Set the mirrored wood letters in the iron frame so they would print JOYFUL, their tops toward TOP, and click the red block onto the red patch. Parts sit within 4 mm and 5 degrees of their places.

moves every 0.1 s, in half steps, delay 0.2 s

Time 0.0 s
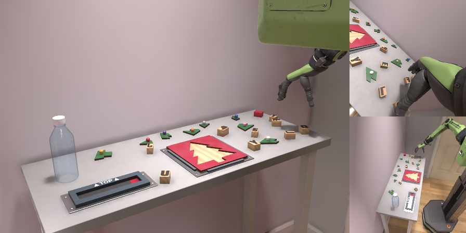C519 R607588545500600500430500572096t515488623i521606624m504606625r487607622e644484487

hold
Rm500498500
Ri498500500m500481499r500489501
Ri496500500m500456485r500458494
Ri495500500m502446462r502437467
Rm502460457r503451448
Ri498500500m502484470r502480458
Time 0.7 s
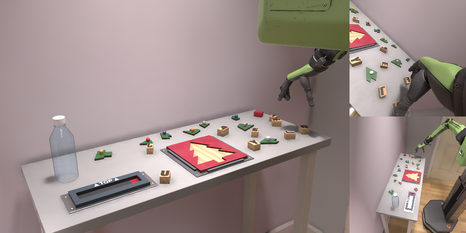C519 R607588545500600500430500572080t515488623i517606624m504560608r488561612e644484487

Rr501497480
Rm500499494r500499493
Rt500501500i500499500m500500496r500500495
R500502500502504501500t500509501i500491501m500500497
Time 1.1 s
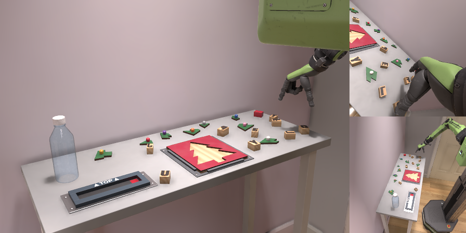C519 R607588545500600500430500572072t515488623i515605624m506544578r490540570e644484487

R499506498501512502500t500514501i500488501
R497512495503528505500t500515501i500485501
R497518495506544510500t500513500i500486500
R498522493509556513500t500513500i500487500
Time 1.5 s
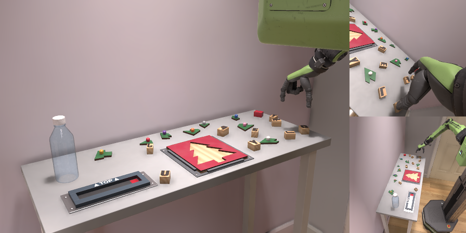C519 R606590544498600501438498578052t515501624i515592625m506544575r490540566e646486485

R499524489511566513500t500507500i500495500m500500499
R499524487509574513500t501520498i501483498m500500497r500500498
R497522487509576515500t499500500i500498500m500499500r501500500
R497520487507576514500t501514498i501484498m500500499r500500499
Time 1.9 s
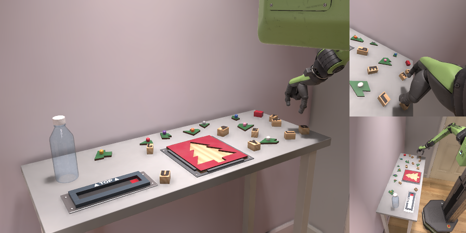C519 R606595543492599510480488597030t515516624i516577625m506544573r490540566e652500474

R496518484505576512500t500495501i499506501m500500501r500500501
R496516484501578511500m500500501
R496514484499578510500
R496512484497580510500
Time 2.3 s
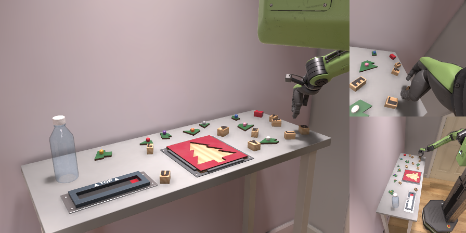C519 R605598540490598519536486592026t515519624i515576625m506543574r490540566e649520463

R492512483496584509500
R490510481494586507500
R491510479493586504500
R491506479491582502500
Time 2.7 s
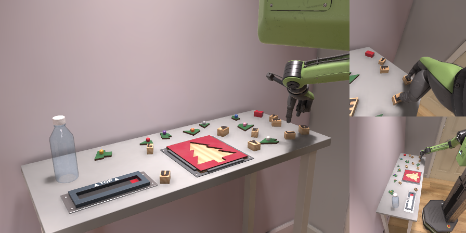C519 R604601537494598521578492562030t515516625i515578626m506543574r490540566e639533460

R489504479492574500500
R492502483494556498500
R495502488497536497500
R500500494497520497500
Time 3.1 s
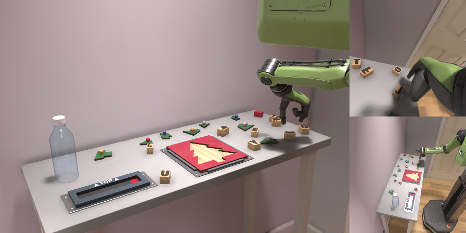C519 R601603532504599516600495507030t515516625i515578626m506543574r490540566e618545464

hold
hold
hold
R501508504502502501500
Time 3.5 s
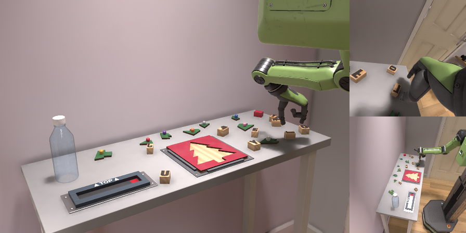C519 R601603531506599514600494498030t515516625i515578626m506543574r490540566e615546466

R502518509501504502500
R501528511501504504500
R503534513501506504500
R503536511501506504500
R502534507499504504500
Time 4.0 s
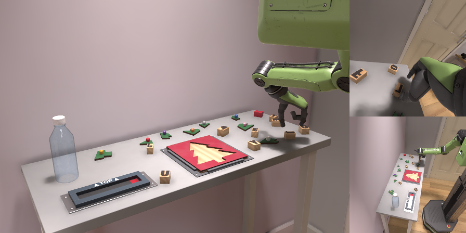C519 R601606533505599515600496496030t515516625i515578626m506543574r490540566e614546466

R501530502499502504500
R500528500
R500522500498500501500
R499516502498500501500
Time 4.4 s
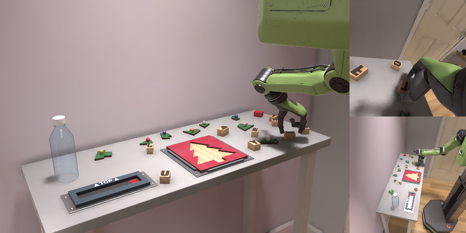C519 R602614534502599514600499492030t515516625i515578626m506543574r490540566e610547467

R499512502
R500510500
R498506499500500500500
R501506498
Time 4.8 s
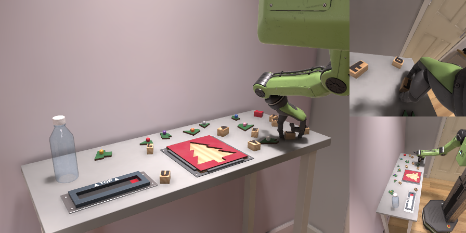C519 R602617535501599513600500492030t515516625i515578626m506543574r490540566e608548468

R502506499498500499500t500497500
hold
Rt500496500i500499500
hold
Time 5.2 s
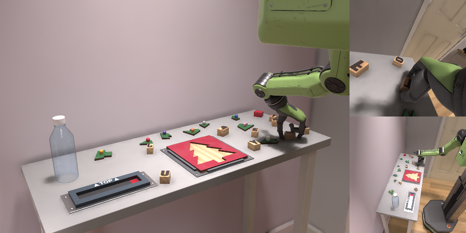C519 R601617535501599513600500492028t515517624i515579625m506543574r490540566e608548468

R502504499t500502500i500496500
R499486502502500499500t500504500i500495500
R496468507503500497500
R498476506t500504500i500495500
R500498500500500500500t500504500i500495500
Ri500495500
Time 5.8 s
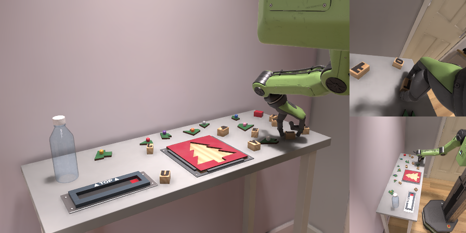C519 R601615536502599514600499492024t515520624i515575625m506543574r490540566e609547468

R500504500t500504500i500495500
Rt500501500i500498500
Rt500505499i500495499m500500499r500500499
Rt500509498i501490497m500500497r500500497
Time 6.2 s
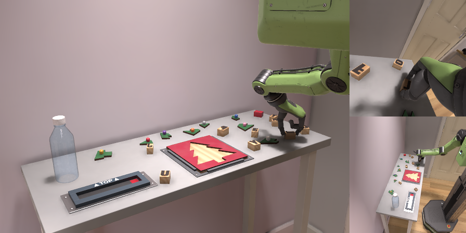C519 R601615536502599514600499492019t515523624i515570626m506543574r490540566e609547468

R501498498t501511498i502489497
R501488498501500498500m500500497r500500497
R500474500501500496500t501512498i501489498m500500497r500500497
R499458502501498496500m500500497
R499448502503494495500m500500497r500500497
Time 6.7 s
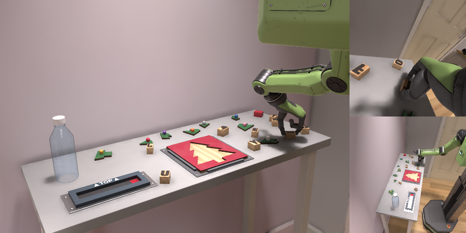C519 R601614535502599514600499492017t515524624i516569625m506543571r490540563e609547468

R501452504505482497500
R503466505506466500500m500500497r500501497
R504476501506446500500
R503482490505432497500m500500497r500501498
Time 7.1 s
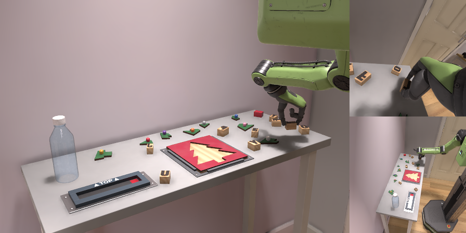C519 R601604536504599516600496498017t515524624i515569626m506543567r490540559e614545468

R501496473501430496500
R497510462495438497500
R497516464493454496500m500501499r500501499
R496516474494472498500
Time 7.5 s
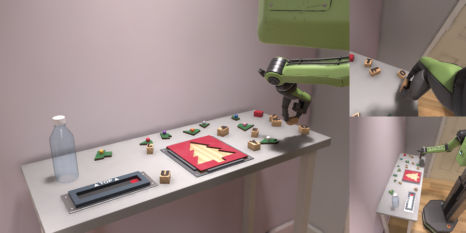C519 R602601533497598519588494546017t515524624i515569626m506543564r490542557e633539459

R497510487496486499500
hold
hold
hold
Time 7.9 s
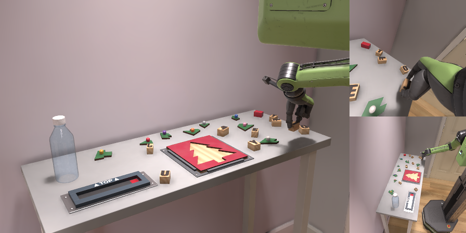C519 R601603528495599514578495562017t515524624i515569626m506544563r490543556e637538456

B500500504
B500500511
B500500520
B500500528
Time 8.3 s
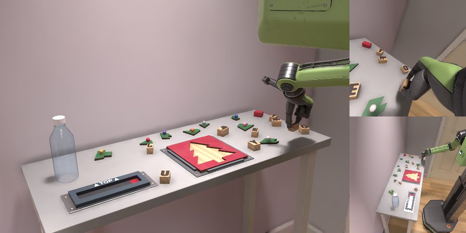C519 R601604529495599514578495563017t515524624i515569626m506544563r490543556e636538457

R498500499 B500500535
R498500499 B500500542
R498500499 B500500549
B500500556
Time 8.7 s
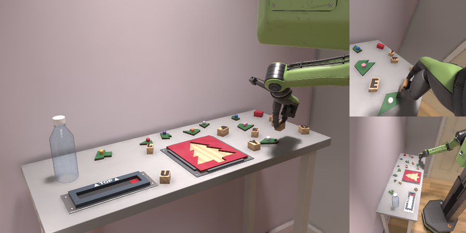C519 R585604531494599513571495570017t515524624i515569626m506544563r490543556e628538463

B500500562
R498500499 B500500567
B500500572
R498498499 B500500577
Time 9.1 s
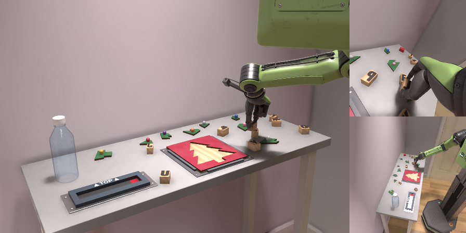C519 R559604532491599512557495582017t515524624i515569626m506544563r490543556e613538473

R498498499 B500500580
B500500583
B500500585
B500500586
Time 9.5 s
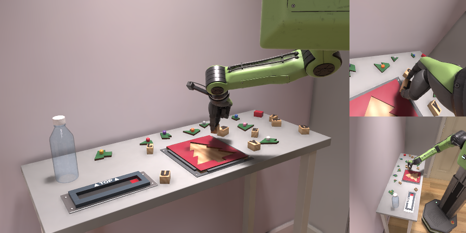C519 R529604527489599510540495592017t515524624i515569626m506544563r490543556e597538479

B500500586
B500500586
B500500585
B500500583
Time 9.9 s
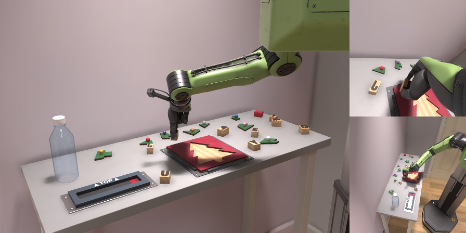C519 R490604511487599507513495599017t515524624i515569626m506544563r490543556e566538484

R501500498499500502500 B500500581
B500500578
B500500574
B500500568
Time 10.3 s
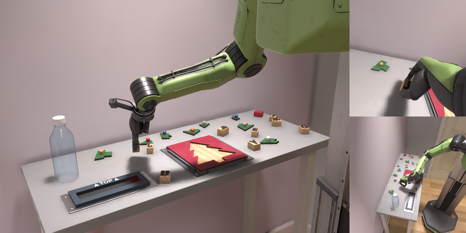C519 R465604492485599503492495600017t515524624i515569626m506544563r490543556e548538482

B500500563
B500500558
B500500552
R501500502 B500500545
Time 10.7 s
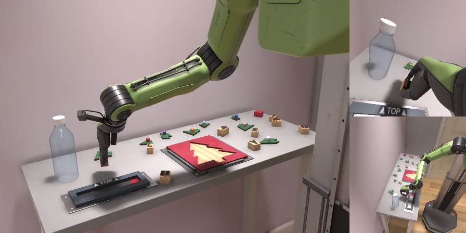C519 R446604470485599500472495596017t515524624i515569626m506544563r490543556e528538476

B500500536
B500500528
B500500521
R502500501500500500500 B500500514
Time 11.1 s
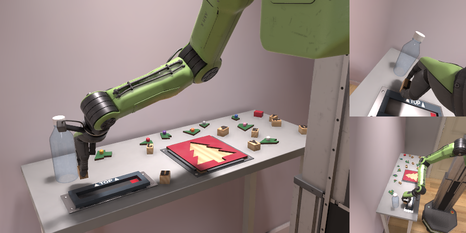C519 R437604454485599499461495592017t515524624i515569626m506544563r490543556e516538470

hold
hold
hold
R512504487499492498500 B500500500
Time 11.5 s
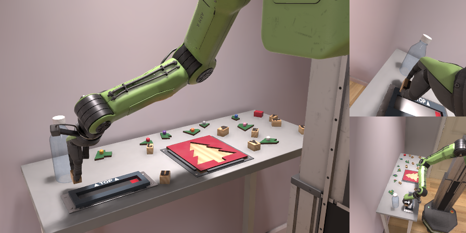C519 R434604450485599498457495590017t515524624i515569626m506544563r490543556e513538468

R522510473495486495500
R524518471493490494500
R518520478493496496500
R510520486495498497500
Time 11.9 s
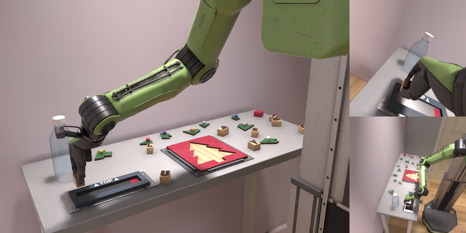C519 R438606446488599495452499588017t515524624i515569626m506544563r490543556e515539467

R504516493
R501510498499500498500
hold
hold
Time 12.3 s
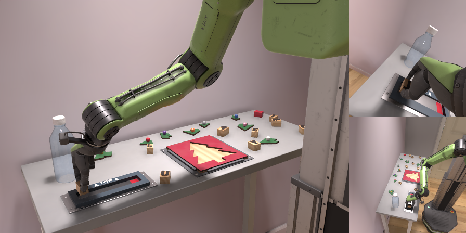C519 R439609444489599492451501587017t515524624i515569626m506544563r490543556e517541466

R501500498
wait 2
R499500502500502500500
R499500504500504500500
R499504504501504498500
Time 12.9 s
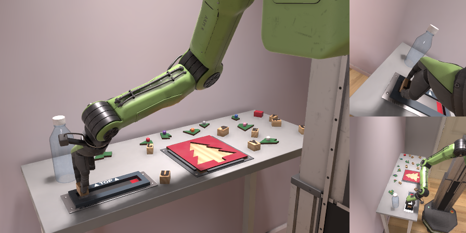C519 R439609444490599492452502587017t515524624i515569626m506544563r490543556e516541465

R499508502
R500508500
R500506500
R502504499
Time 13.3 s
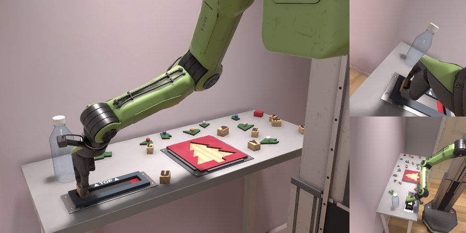C519 R439611444491599493453502588017t515524624i515569626m506544563r490543556e516542464

R503502497498500499500
R502502494
R502502494
R499504496
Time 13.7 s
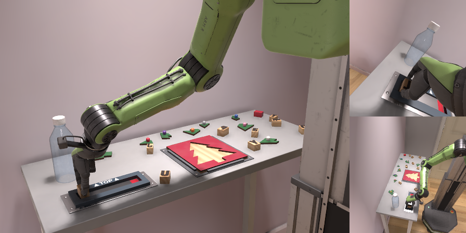C519 R439611444491599492453503588017t515525624i515569626m506544563r490543556e516542464

R497506497
R497508497
R497508497498500499500
R496506499
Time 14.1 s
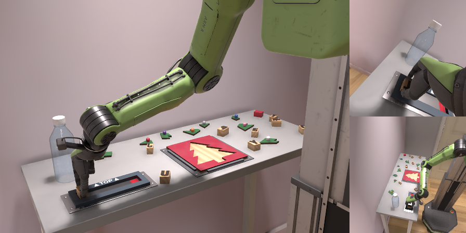C519 R439612444491599492453503588017t515525624i515570626m506544563r490543556e516543463

R496504499
hold
R501500498
hold
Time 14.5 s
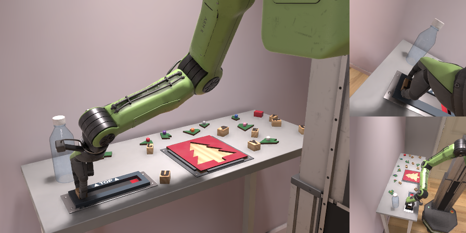C519 R438613443491599491453504588017t515525624i515569626m506544563r490543556e516543462

hold
Rt500508498i501491498
Rt500503499i500497499
Rt500499500i500501500
Rt500498500i500502500
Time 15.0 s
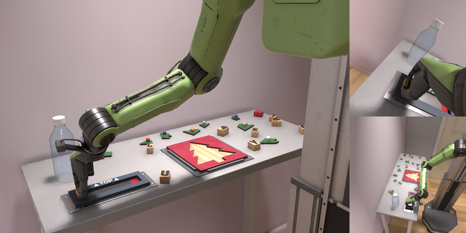C519 R438613443491599491453504588018t514524624i515570625m506544563r490543556e516543462

Rt500497500i500503500
Rt500496500i500504500
Rt500493500i500508500m500499505r500498504
Rt501494500i501506500m500500506r500499505
Ri501505500m500501507r500499505
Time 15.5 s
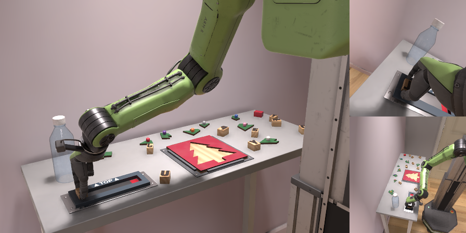C519 R438613443491599491453504588024t514520624i515574626m506544563r490543556e516543462

Ri500502500m500500506r500499506
Ri499500500m500499505r500499505
R500498500
R500496500i500499500
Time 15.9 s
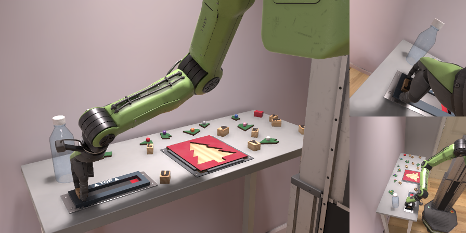C519 R438613443491599491453504588031t515515624i515580626m506544571r490541562e516543462

R500488500502500501500r500500501
R502480501
R506470500503502503500
R516466502504506501500
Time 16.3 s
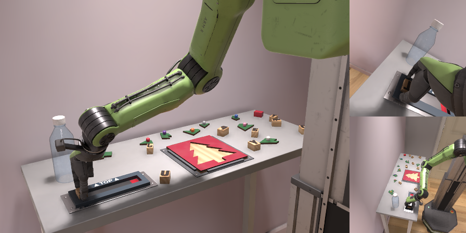C519 R438612443491599491453503588031t515515624i515579626m506543574r490540566e516543463

R538474506504516501500
R562486510502526499500
R591488515502538499500
R611486517505546497500
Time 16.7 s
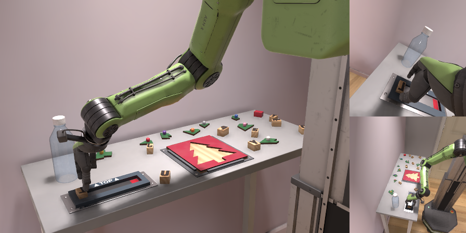C519 R444606444489599495460500592031t515515624i515579626m506543574r490540566e518540467

R609484516507546498500
R595484514507540498500
R568490509506530500500
R540494504504518499500
